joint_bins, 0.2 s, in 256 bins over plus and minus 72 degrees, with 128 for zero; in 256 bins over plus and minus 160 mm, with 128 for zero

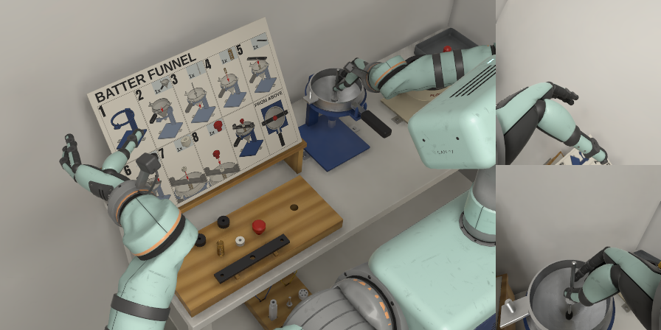R joints 62 66 -74 101 43 -66 156, 595 -273 200, 49 39 -78, 64 -77 1, 7, tips 13 25 105, 13 53 105, 5 37 61. L joints 3 76 38 140 72 -79 165, 413 349 551, 82 -57 -5, -56 -82 14, 81, tips 13 10 103, 18 -89 104, 3 -89 105. Torso joints 328. Base. Camera -239 542 1230, 55 -37 -75, -57 -82 -1

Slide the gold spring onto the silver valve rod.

128 130 129 130 129 127 128 27 128 128 128 128 129 128 128 128 128 128 128 128 128 128 128 128 255 128 128 128 128 128 128 128 128 128 128 128 128 128
